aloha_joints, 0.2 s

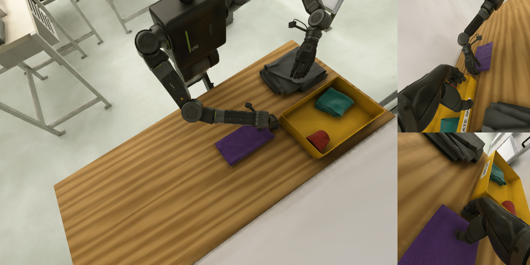R joints 53 0 -67 56 68 -62 -44, 466 104 818, 0 -11 -99, 2 99 -11, 44, tips 15 18 124, 21 77 125, 4 77 125, -12 76 122, -28 78 109. L joints 46 90 -59 113 125 -42 -57, 371 326 1012, 11 -18 -98, -52 83 -21, 52, tips 15 -13 124, 21 -81 125, 4 -81 125, -13 -81 122, -28 -83 110. Torso joints 372. Base. Camera 711 -333 1786, -41 12 -91, 54 83 -14
[0.800, 1.576, -1.034, 1.970, 2.189, -0.727, -0.997, 0.54, 0.015, -0.013, 0.124, 0.021, -0.081, 0.125, 0.004, -0.081, 0.125, -0.013, -0.081, 0.122, -0.028, -0.083, 0.110, 0.919, -0.004, -1.165, 0.985, 1.184, -1.086, -0.771, 0.46, 0.015, 0.018, 0.124, 0.021, 0.077, 0.125, 0.004, 0.077, 0.125, -0.012, 0.076, 0.122, -0.028, 0.078, 0.109, 0.372, 0.000, 0.000, 0.000]

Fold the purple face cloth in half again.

[0.800, 1.576, -1.034, 1.969, 2.190, -0.727, -0.998, 0.54, 0.015, -0.013, 0.124, 0.021, -0.081, 0.125, 0.004, -0.081, 0.125, -0.013, -0.081, 0.122, -0.028, -0.083, 0.110, 0.916, -0.010, -1.166, 0.973, 1.184, -1.081, -0.778, 0.46, 0.015, 0.017, 0.124, 0.021, 0.077, 0.125, 0.004, 0.077, 0.125, -0.012, 0.076, 0.122, -0.028, 0.079, 0.109, 0.372, 0.000, 0.000, 0.000]
